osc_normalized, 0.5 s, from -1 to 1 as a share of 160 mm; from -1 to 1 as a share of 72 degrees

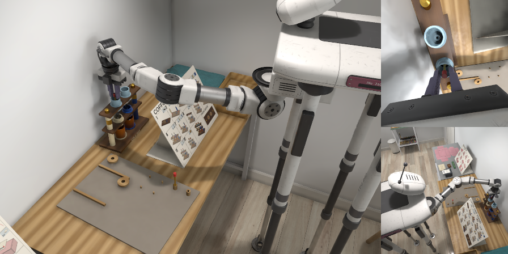R 884 -42 256, 0 -1 -100, -99 16 0, 22. Base. Camera 229 1088 1126, 20 -74 -64, -96 -28 1

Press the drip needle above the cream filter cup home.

[0.000, 0.003, 0.122, 0.007, 0.007, 0.000, 0.61, 0.000, 0.000, 0.000]
